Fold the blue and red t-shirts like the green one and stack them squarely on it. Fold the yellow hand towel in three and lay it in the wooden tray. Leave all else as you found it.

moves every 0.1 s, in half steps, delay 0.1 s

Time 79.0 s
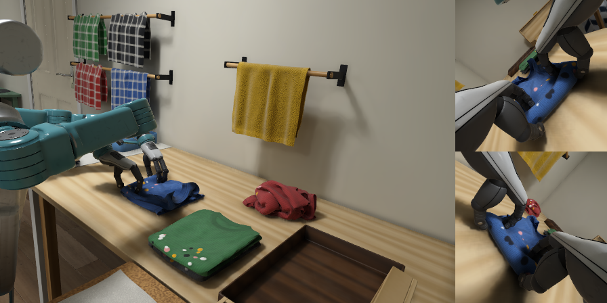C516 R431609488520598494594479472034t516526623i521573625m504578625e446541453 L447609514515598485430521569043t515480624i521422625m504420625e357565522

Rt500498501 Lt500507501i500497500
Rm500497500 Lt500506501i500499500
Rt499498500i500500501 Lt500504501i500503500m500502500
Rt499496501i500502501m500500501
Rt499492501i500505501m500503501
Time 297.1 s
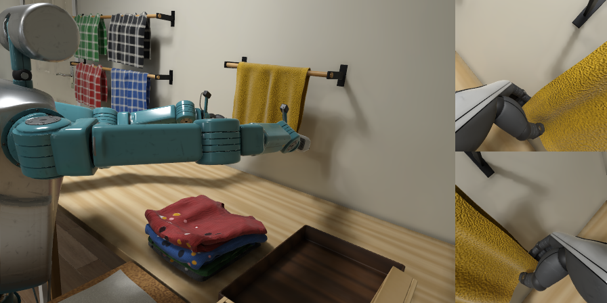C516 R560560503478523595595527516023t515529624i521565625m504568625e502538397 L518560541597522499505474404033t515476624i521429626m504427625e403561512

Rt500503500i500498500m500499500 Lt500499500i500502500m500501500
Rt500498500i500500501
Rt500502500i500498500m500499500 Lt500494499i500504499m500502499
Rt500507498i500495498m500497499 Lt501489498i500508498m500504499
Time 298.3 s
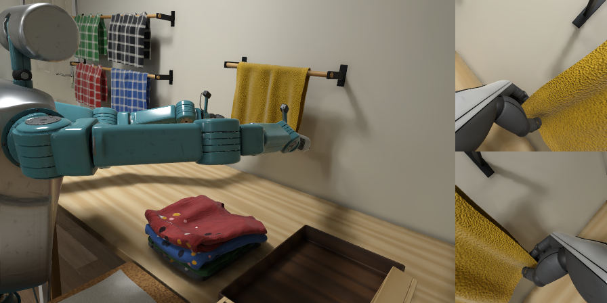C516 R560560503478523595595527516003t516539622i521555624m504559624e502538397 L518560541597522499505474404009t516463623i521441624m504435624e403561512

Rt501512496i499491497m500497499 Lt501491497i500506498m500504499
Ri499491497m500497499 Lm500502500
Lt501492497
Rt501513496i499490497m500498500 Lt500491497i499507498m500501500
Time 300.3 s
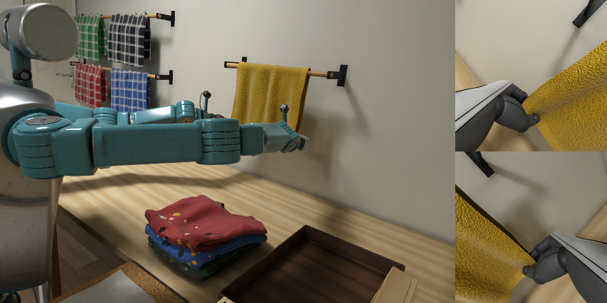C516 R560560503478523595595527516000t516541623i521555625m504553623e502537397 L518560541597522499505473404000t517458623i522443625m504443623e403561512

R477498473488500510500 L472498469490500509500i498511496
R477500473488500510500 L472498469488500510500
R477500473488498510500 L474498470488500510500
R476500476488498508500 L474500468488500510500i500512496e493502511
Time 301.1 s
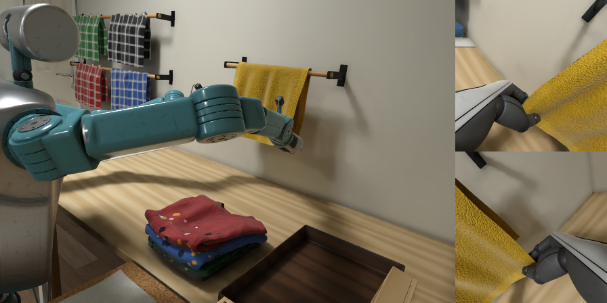C516 R551560493474534591591540511000t516541623i521555625m504553623e501523387 L507560529594534495510460409000t517458623i522444625m504444624e399564516

Lt500485494i498512495m500502499
hold
R500500500
Li499513495
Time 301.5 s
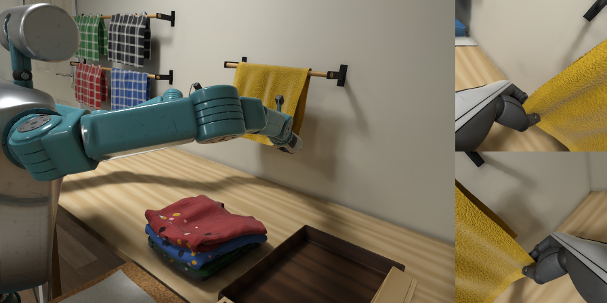C516 R550560492474534590591541510000t516541623i521555625m504553623e501523386 L506560528594534495510459409000t517458623i521443625m504445623e398564516

hold
hold
hold
hold
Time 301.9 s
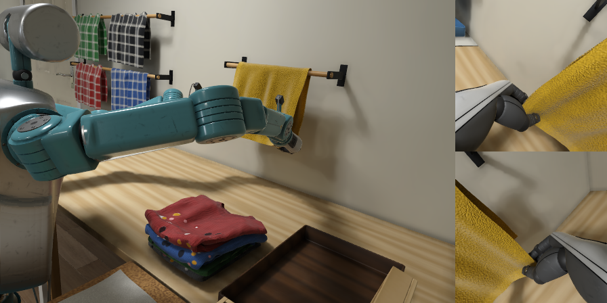C516 R550560492474534590591541510000t516541623i521555625m504553623e501523386 L506560528594534495510459409000t516458623i521443625m504445623e398564516

hold
hold
hold
hold
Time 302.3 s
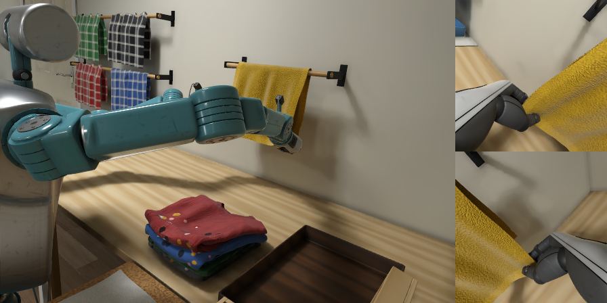C516 R550560492474534590591541510000t516541623i521555625m504553623e501523386 L506560528594534495510460409000t516458623i521443625m504445623e398564516

hold
hold
hold
hold
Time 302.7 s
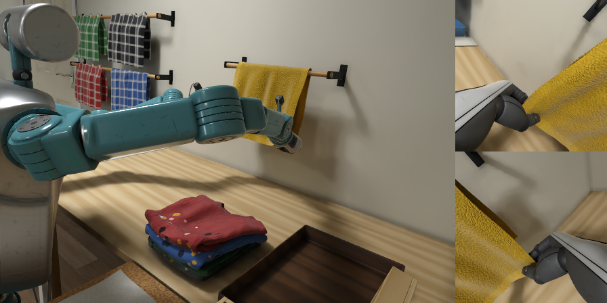C516 R550560492474534590591541510000t516541623i521555625m504553623e501523386 L506560528594534495510460409000t516458623i521443625m504445623e398564516

hold
R483504484495500504500 L483504484494500506500
R467506468488500508500e496480466 L465508469488500510500
R461506460486500510500e495486457 L457508463486500510500
R461510460486500510500e498492459 L460508464486500510500
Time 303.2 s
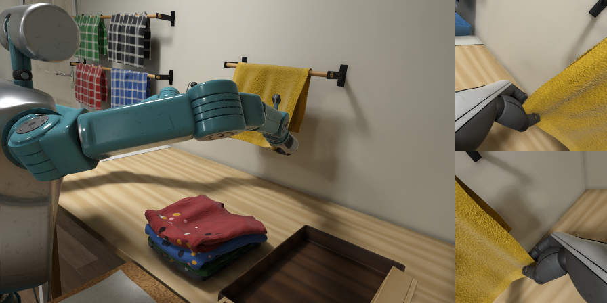C516 R546561488473538588589545508000t516541623i521555625m504553623e501521383 L501561523592538493511455411000t516458623i521443625m504445623e398565516

R462512464486500510500e497494463 L461512468487500512500
R460506466488498510500e497500463 L460508466488500510500
R461514468486498510500e498506467 L459514469486502510500
R464512471486500510500e499510469 L462512472486502510500
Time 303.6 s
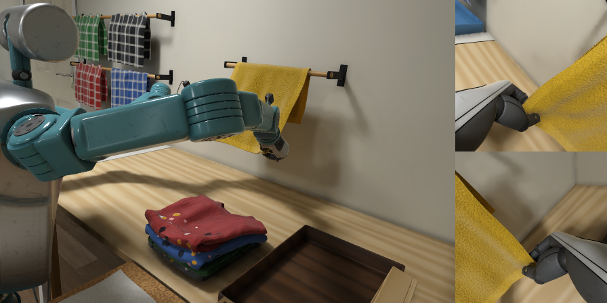C516 R537564480470544585585552504000t516541623i521555625m504553623e500519374 L493563516589544489515448416000t516458623i521443625m504445623e396568517

R462510472488500510500e500512473 L463512474489500512500
R464514471488500510500e501514475 L463514476489500512500
R465514475488500510500 L463514476488500510500
R462516478488498510500 L462516478488500510500
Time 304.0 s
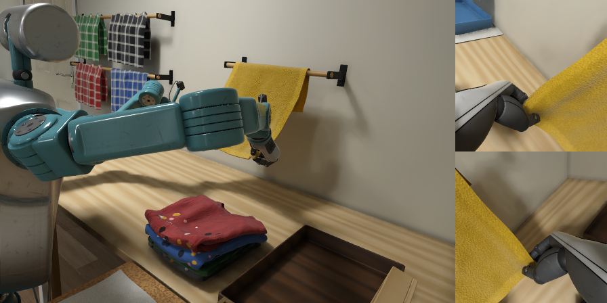C516 R529566474467549581581558498000t516541623i521555625m504553623e500522368 L484566510586549485519442421000t516458623i521443625m504445623e394570517

R463518480488498510500e500512485 L464518479488500510500e490508509
R464518479488500510500e500512485 L464516479488500510500e485498519
R466518479488500510500 L464518479490500507500e482494522
R464516479490500507500 L465518481490500507500e479492521
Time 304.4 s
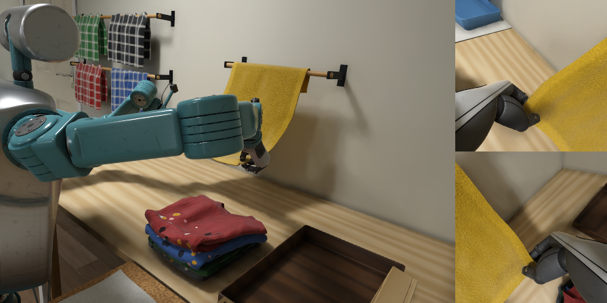C516 R522570469463553576577563493000t516541623i521555625m504553623e499523364 L476570505582553481523437426000t516458623i521443625m504445623e391572519

R464520479492500507500 L465520481490500507500e479494519
R465524481492498507500 L465522481492502509500e478496517
R468526483492498507500 L466526483492502509500e481506512
R468526483492500507500 L466528485492500507500e483516505
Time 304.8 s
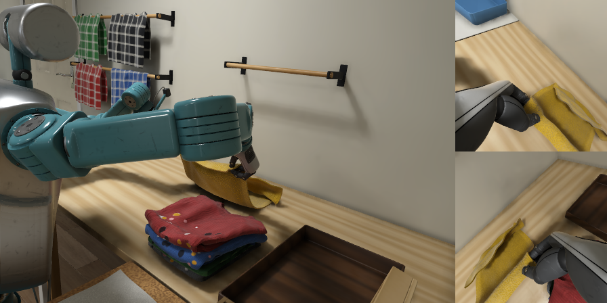C516 R514575465460556572574567490000t516541623i521555625m504553623e499523362 L469575501579556477527434430000t516458623i521443625m504445623e387571523

R466528483494500506500 L468528483494500506500e484522501
R468526485494500506500e501512491 L470526484493500504500e483520499
R481518491e502514493 L483516491
Re502508499 L493506498499500502500
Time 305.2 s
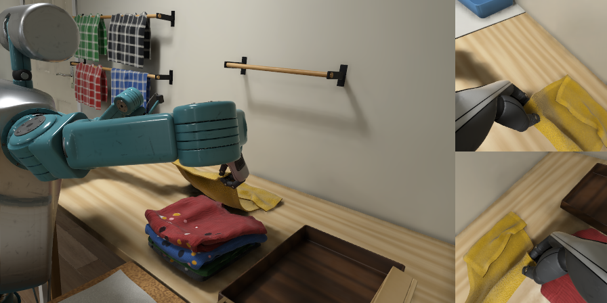C516 R507580461458558570571569486000t516541623i521555625m504553623e499525360 L462581498578558474529431434000t516458623i521443625m504445623e383575524

hold
hold
hold
hold
hold
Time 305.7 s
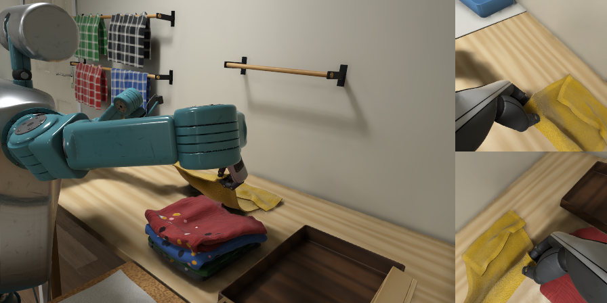C516 R507581461457558570571569486000t516541623i521555625m504553623e499526360 L462581498577558474530431434000t516458623i521443625m504445623e382575524

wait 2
R501496502 L501496504
R498480521501500498500 L500480521501500498500
R498460542505500496500 L498460540505500496500
R497448553505500496500 L497450551505500496500
R499446551505500496500 L499446552505500494500
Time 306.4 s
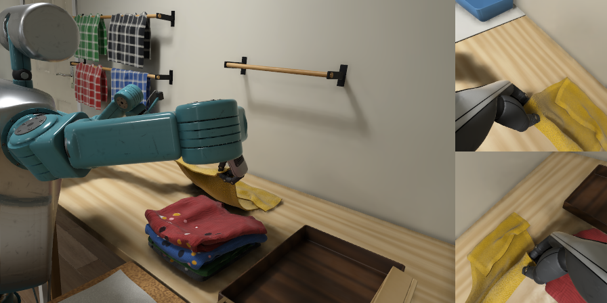C516 R507576466458557571572568487000t516541623i521555625m504553623e499524363 L462577502578558475529432432000t516458623i521443625m504445623e381573526

R498446549505500494500e498470542 L499444551505500494500
R498444549506500494500e495466537 L498442549507500496500
R498442549507500496500 L498442547507500496500
R499442546507500496500 L498442547506500494500e491460519
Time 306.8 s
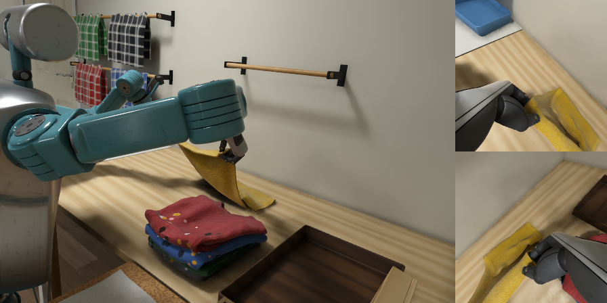C516 R507565477460556573574566490000t516541623i521555625m504553623e499518372 L461565513580556477526434430000t516458623i521443625m504445623e380566530

R499440544505500496500 L499440544505500494500e484446524
R498438542505500496500 L498438542505500496500e484442522
R498436540507500496500 L498436542507500496500e490450514
R498436540506500494500 L498438542506500494500e493458511
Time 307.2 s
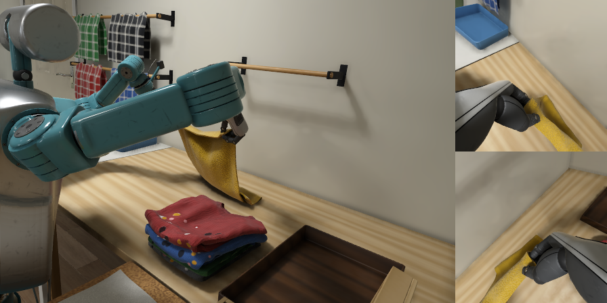C516 R506552486462554575576565492000t516541623i521555625m504553623e497512380 L461552523581554479524436427000t516458623i521443625m504445623e377555534

R500434542506500494500 L498434540506500494500e487448512
R498432540507500496500 L498432540506500494500e486444510
R499432538507502496500 L497430539506500494500e491448505
R499430538506500494500 L499430538505500494500
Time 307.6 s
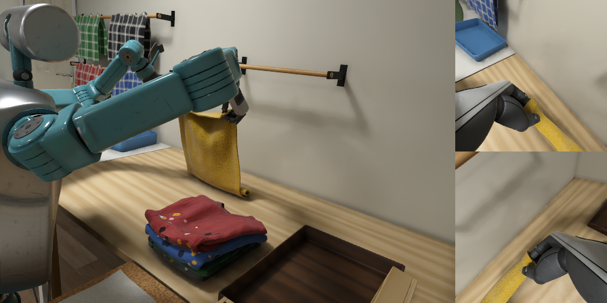C516 R506538495463552577578562495000t516541623i521555625m504553623e495507387 L461538532583552482522439424000t516458623i521443625m504445623e375545536

R498430536506500494500 L499430538505498496500
R500434534507500496500 L500434534507498496500
R500458519 L500458519505500496500
R500484506 L500484506
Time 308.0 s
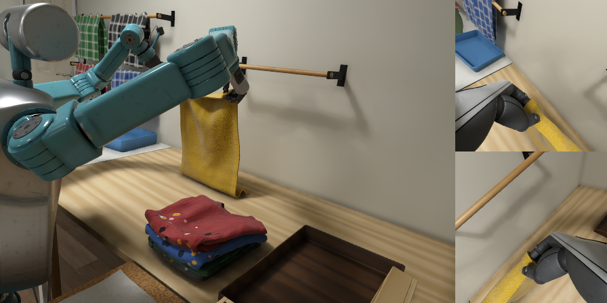C516 R506523503465550580581559498000t516541623i521555625m504553623e491503395 L461523540585550484520441422000t516458623i521443625m504445623e375536536

hold
hold
hold
hold
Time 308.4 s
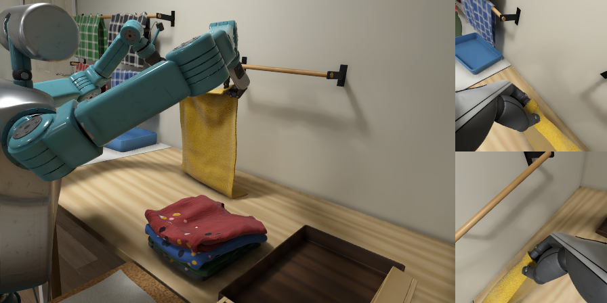C516 R506521504465549580581559498000t516541623i521555625m504553623e490502396 L461521540585550484519442421000t516458623i521443625m504445623e375534536

hold
R498494501 L498494499
R498480499e508508506 L497478497e509494489
R497462497501500498500e511508509 L497462497e517484480
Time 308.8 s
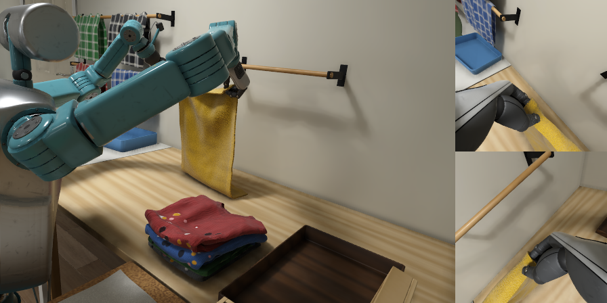C516 R506520504465549580581559498000t516541623i521555625m504553623e490502396 L461521540585550484520442421000t516458623i521443625m504445623e375534536

R498448494e506502513 L497450497502500499500e518474476
R498448499e499496517 L498450499e516470476
R501456502e495490516 L500456500e512468478
R501464502e493486512 L500464500e505470482
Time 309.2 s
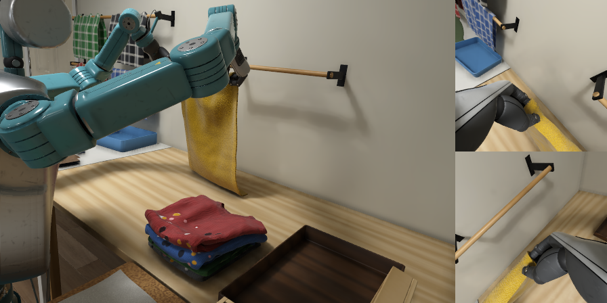C516 R505510503466549580581558499000t516541623i521555625m504553623e491503399 L460510540586549485519442421000t516458623i521443625m504445623e379529531

R500464500e493484511 L500464500e505468482
R500464500e491482511 L500462500e504468480
R502460499e489478512 L501460502e506464479
R501462502e488480514 L502462501e506466479
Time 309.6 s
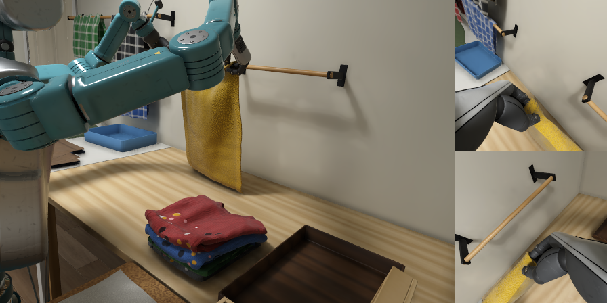C516 R505502503466549580581558499000t516541623i521555625m504553623e490499402 L460502540585550485519442421000t516458623i521443625m504445623e380522527

R501466502e488482514 L502466501e506470479
R502466501e486482517 L502464501e508468477
R502470501e487486519 L502470501e509472476
R503482503e489496518 L502482501498500501500e510484478
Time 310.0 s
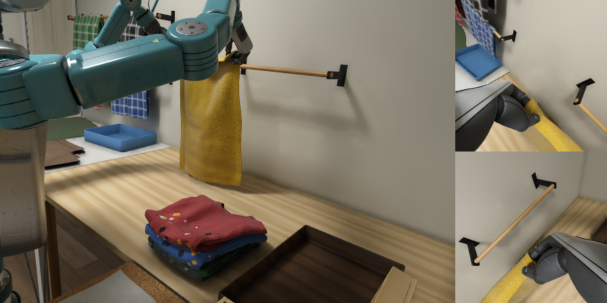C516 R506494503466549580581558499000t516541623i521555625m504553623e487495405 L460494540586549485519442421000t516458623i521443625m504445623e382515522

R503496503499502502500e493508517 Le512500484
Re496510514 L503502503
R501500502500500500500 L501500502
hold
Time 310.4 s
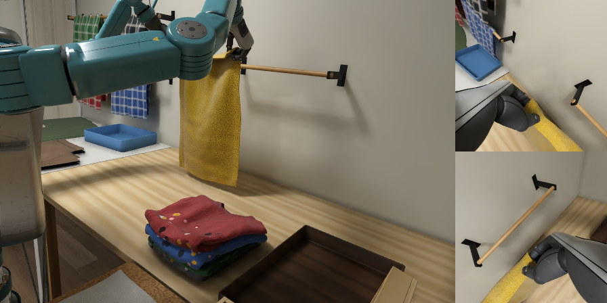C516 R506493504466549580580559498000t516541623i521555625m504553623e485496408 L461493541585550484519441422000t516458623i521443625m504445623e384513519

hold
hold
R500500500
hold
